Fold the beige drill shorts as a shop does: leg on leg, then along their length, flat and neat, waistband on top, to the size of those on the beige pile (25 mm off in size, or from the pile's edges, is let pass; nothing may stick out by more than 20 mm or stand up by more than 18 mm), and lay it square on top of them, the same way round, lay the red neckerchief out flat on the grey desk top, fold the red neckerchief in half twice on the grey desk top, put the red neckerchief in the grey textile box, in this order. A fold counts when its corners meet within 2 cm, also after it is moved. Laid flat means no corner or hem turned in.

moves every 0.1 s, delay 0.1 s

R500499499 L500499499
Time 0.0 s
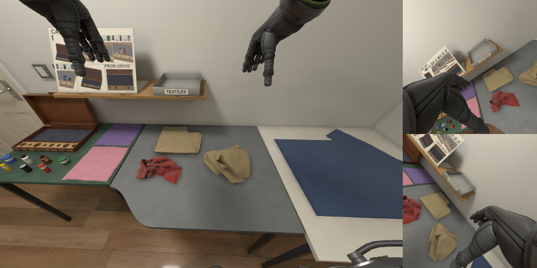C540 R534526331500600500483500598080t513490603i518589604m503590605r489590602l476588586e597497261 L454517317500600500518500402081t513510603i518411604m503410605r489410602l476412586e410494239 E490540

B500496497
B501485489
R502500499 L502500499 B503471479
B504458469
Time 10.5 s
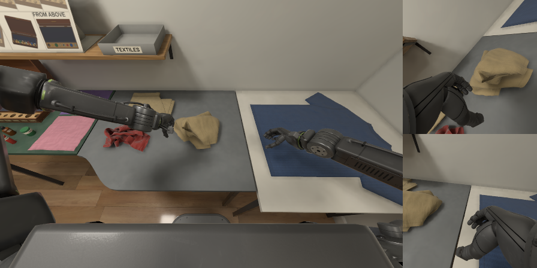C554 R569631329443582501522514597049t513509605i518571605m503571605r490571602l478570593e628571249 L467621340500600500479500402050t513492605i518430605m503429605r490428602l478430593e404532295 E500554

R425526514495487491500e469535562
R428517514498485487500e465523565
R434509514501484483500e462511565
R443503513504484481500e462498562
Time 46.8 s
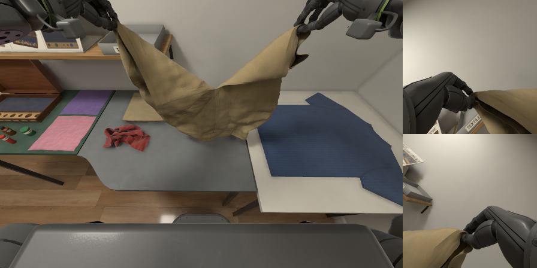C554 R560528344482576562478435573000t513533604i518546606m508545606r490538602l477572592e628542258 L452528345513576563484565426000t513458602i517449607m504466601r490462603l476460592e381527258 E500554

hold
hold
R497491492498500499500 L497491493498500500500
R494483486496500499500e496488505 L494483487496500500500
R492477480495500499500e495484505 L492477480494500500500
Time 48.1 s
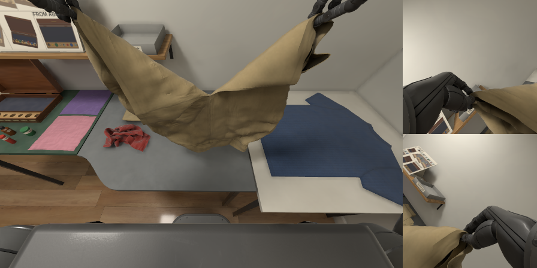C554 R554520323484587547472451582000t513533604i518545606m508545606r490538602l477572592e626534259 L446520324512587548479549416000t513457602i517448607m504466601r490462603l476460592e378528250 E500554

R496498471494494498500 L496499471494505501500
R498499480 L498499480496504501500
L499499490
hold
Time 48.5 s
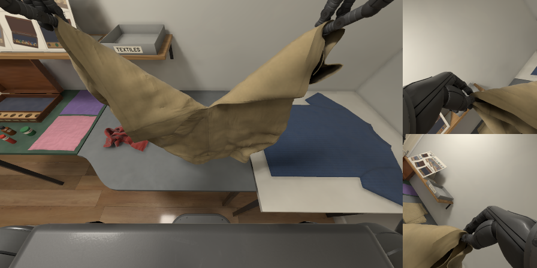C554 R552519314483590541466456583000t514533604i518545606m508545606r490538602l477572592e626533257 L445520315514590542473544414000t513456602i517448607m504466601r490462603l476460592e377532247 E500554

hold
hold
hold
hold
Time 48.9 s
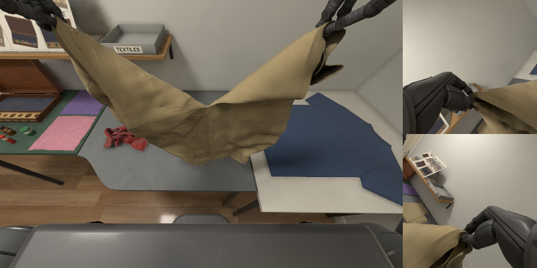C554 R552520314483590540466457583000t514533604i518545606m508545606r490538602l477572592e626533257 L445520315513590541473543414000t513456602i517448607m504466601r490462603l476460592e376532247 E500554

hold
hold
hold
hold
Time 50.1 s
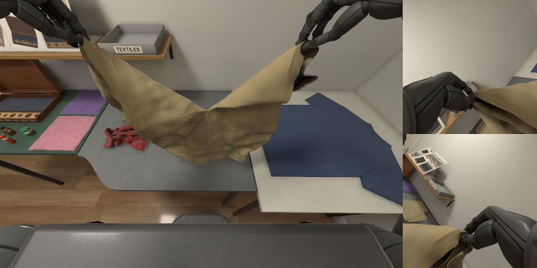C554 R552530322483590540466457583000t514533604i518545606m508545606r490538602l477572592e627537257 L445530323513590541473543414000t513456602i517448607m504466601r490462603l476460592e376535248 E500554

R500527523 L500527522
R500528524501501500500 L499528524
R500528526501502500500 L499528526501500500500
R501528526501503500500 L499529527
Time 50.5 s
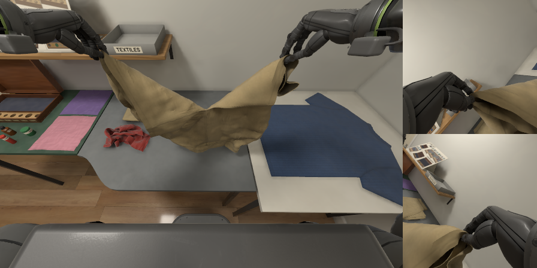C554 R552541332484590541466456583000t514533604i518545606m508545606r490538602l477572592e627540259 L444541333513590541473543414000t513456602i517448607m504466601r490462603l476460592e376537251 E500554

R501529527501504501500 L500529527502500500500
R501530527502504501500 L500530528502500499500
R500531528502504501500 L500530528502500499500
R500532529502504500500 L500531529502500499500
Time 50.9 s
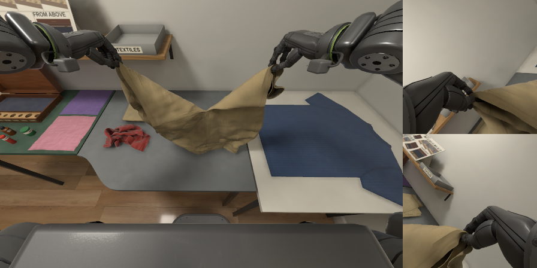C554 R552551341485589542470455584000t514533604i518545606m508545606r490538602l477572592e627543262 L445551342514590542473545415000t513456602i517448607m504466601r490462603l476460592e376538254 E500554

R500532529502504500500 L500532529
R500533529502503500500 L500533529503500499500i499526489e506498517
R500533529502502501500 L501534529e507500520
R500535528502501501500 L501534528503499500500e508502522
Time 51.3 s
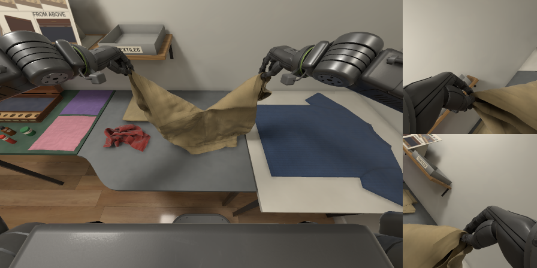C554 R553562352487589544474454585000t513533604i518545606m508545606r490538602l477572592e625546267 L445562353515588544473547416000t513456602i518448607m504466601r490462603l476460592e378539260 E500554

R500535528503501501500e492510516 L502535529503499500500e509506525
R500536529503500501500 L502535530503498499500e510508526
R500535530504500501500 L503536531503498499500e512512529
R500536530504500501500 L503536531504497499500e513515529
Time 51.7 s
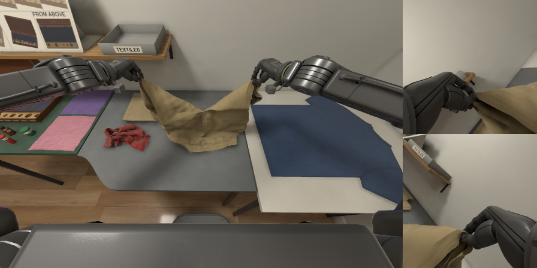C554 R552577364486587547475450583000t513533604i518545606m508545606r490538602l477572592e622551274 L445577365515587547474549417000t514456602i519449607m504466601r490462603l476460592e382541270 E500554

R500536530 L503536531504496499500
R500536529503500501500 L503536530504496499500
R500536528504500501500 L504536528504496499500
R500536527 L505536526504496499500
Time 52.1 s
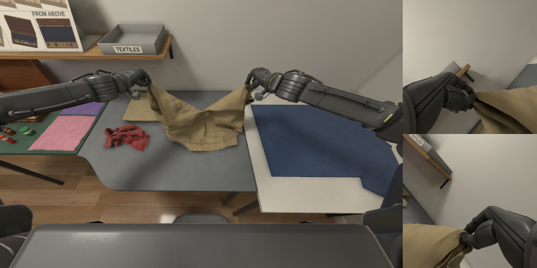C554 R552590375485585551475447581000t513533604i518546606m508545606r490538602l477572592e617558280 L447590376513585551478553418000t514456601i519449607m504466601r490462603l476460592e387548279 E500554

R499536525503501501500 L505536525503496499500
R499536522503501501500 L506536522503496499500
R499536520 L507536520e519525520
R499535517 L508535516502498499500
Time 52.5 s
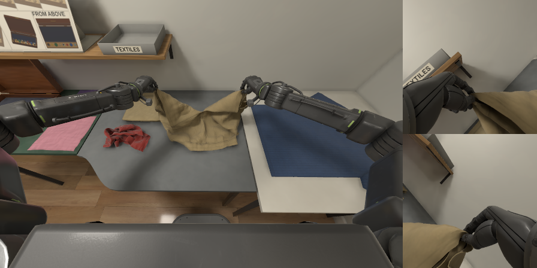C555 R552602383484583553476445580000t513533604i518546606m508545606r490538602l477572592e613565283 L448602384512583554482555419000t514456601i519449607m504466601r490462603l476460592e391555285 E500554

R498535514 L509535514
R497535512e482524510 L509535511
R496535511501501500500e481525508 L509535510
R496535510501502500500e480526507 L510535509
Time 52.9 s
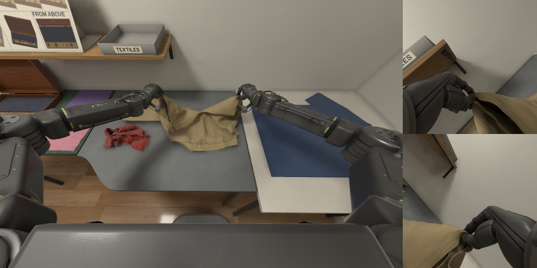C555 R551616389484583554476444580000t513533604i518546606m508545606r490538602l477572592e606576287 L452616390512583555483556419000t514456601i519449607m504466601r490462603l476460592e399567291 E500554

R496534508501503500500e480527505 L510535508
R496533508500504500500 L510534507
R496532507500504500500 L510532507
R495532505500504500500 L511531506
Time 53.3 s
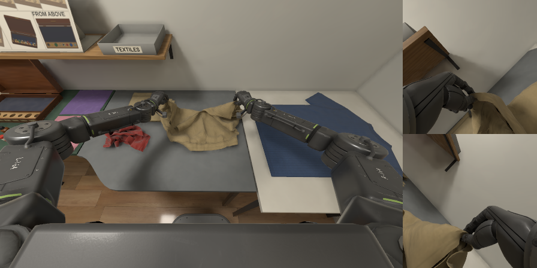C555 R550628393486583554480444580000t513533604i518545606m508545606r490538602l477572592e599585289 L455629393512583555483556419000t513456601i519449607m504466601r490462603l476460592e405576294 E500554

R496531504501504500500 L511531505
R496530503501504500500 L511530503e523523504
R496528502500504500500 L510528502e522520504
R497519500 L507518501e516513503
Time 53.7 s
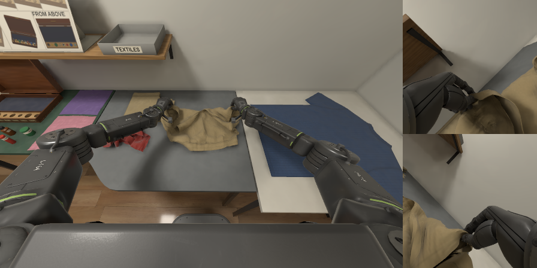C555 R548638394488583555483444581000t513533604i518545606m508545606r490538602l477572592e594592288 L459638395512583555483556419000t513456601i519449607m504466601r490462603l476460592e411583295 E500554

hold
hold
hold
hold
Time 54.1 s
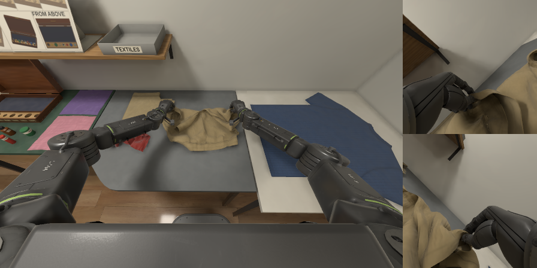C555 R548642394489583555484444581000t513533604i518545606m508545606r490538602l477572592e590595288 L460642395512583555483556419000t513456601i519449607m504466601r490462603l476460592e415586295 E500554

L500499499
hold
Rt503529484i498482491m497490494r499503501l500499500 Lt503480487i497522490m500499501r500498500l500498501
Rt501511494i499496497m496501498r499510502l500498500 Lt501500498i498508496m499487504r499488501l498490502
Rt500488500i500514499m497514500r499522501l499499500 Lt500522503i498492499m499477505r499478501l499478501
Rt500479501i500518499m499518500r500524500l499499500 Lt500529504i499486499m498470506r499474501l501477499
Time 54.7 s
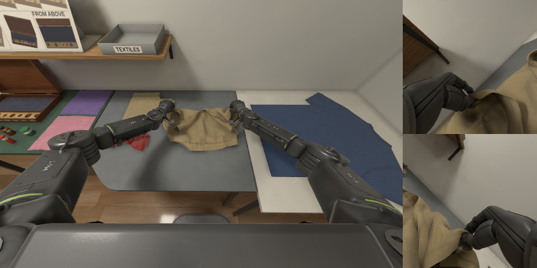C554 R548642394489583555484444581001t513534603i518547606m505548606r489544603l477571592e590595288 L460642395512583555483556419000t513456601i519448606m504464600r489455603l475453593e415586295 E500554

Rt500476501i500519499m499516499 Lt499533503i499485499m499476503r501484499l502486499
Rt499487500i500510499m499509499r501508499l501498500 Lt499518500i499489498m501484499r501493498l502493499
Rt500496500i500503500m499503500r501503499 Lt500506500i500497499m501494499l501496499
Rt500501500 Li500501500m501499500
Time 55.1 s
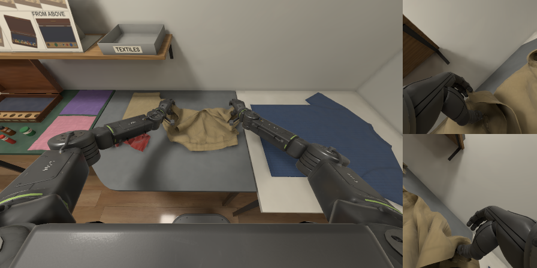C554 R548642394489583555484444581041t513512604i518566605m504566605r489565602l477569592e590595288 L460642395512583555483556419044t513488604i517431605m503433605r489435602l477434592e415586295 E500554

Li500503501
Lt500499500i500503501
Li500503500
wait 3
R500484492499500500500 L500484492499500501500
